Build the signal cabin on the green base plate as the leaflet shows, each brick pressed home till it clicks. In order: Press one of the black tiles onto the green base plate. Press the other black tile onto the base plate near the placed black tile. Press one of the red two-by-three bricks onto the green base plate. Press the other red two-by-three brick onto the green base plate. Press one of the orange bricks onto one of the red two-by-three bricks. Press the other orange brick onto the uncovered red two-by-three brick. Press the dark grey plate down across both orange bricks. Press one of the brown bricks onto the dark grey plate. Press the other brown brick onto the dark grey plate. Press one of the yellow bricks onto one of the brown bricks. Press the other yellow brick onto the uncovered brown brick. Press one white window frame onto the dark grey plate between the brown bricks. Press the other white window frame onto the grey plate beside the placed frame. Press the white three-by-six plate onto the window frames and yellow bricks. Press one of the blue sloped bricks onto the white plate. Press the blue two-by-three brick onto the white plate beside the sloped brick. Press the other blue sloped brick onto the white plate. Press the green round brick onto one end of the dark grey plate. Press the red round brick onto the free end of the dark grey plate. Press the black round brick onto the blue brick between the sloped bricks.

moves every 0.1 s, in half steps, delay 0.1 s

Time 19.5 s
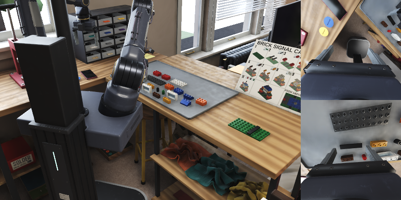C529 R479667624500600500561500421093e488555566 L408610616500600500596500471110e365525556

R499498498
R499502498
R502510499
R502522499
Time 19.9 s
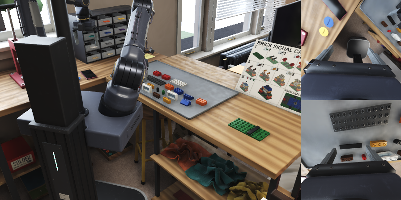C529 R479667624500600500561500421093e488556566 L408610616500600500596500471110e365525556

R502528499
R499526498
R501516497
hold
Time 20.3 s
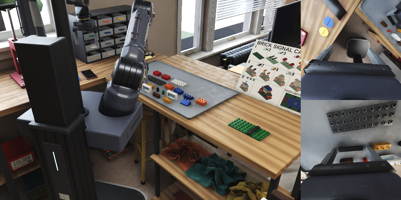C529 R479672624500600500561500421093e487558568 L408610616500600500596500471110e365525556

hold
hold
R499498498
hold
R497498499
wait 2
